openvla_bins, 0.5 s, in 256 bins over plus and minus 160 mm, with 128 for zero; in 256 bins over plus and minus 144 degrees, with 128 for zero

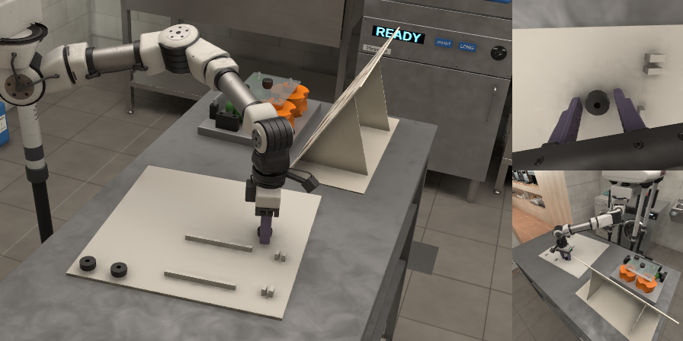R 19 123 1457, -5 85 52, -4 52 -85, 44. Base. Camera 1760, 5 -85 -52

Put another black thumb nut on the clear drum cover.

128 128 128 128 128 128 0 128 128 128
